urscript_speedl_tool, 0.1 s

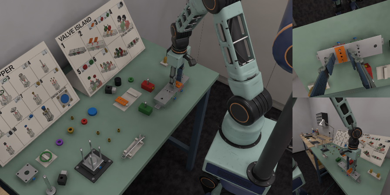R 138 1063 1042, 0 100 0, -59 0 -81, 44. Base. Camera 1115, 0 75 66, 100 0 0

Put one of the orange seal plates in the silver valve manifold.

speedl(in_tool([0.000, 0.000, 0.000, 0.00, 0.00, 0.00]), a=5)
rq_move(185)
set_base([0.000, 0.000, 0.00])
